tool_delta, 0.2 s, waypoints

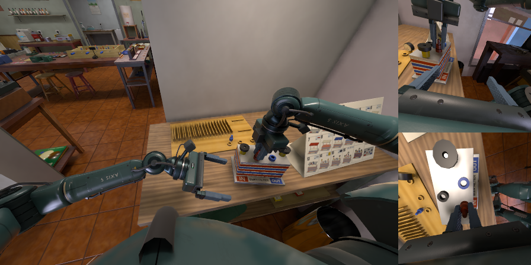R 215 377 303, -2 100 1, 12 1 -99, 17. L 77 374 209, 96 29 -6, -7 0 -100, 110. Base. Camera 508, 0 67 74, 100 0 0

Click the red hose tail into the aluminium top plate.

R501499498500500500514 L500500500 B500500500
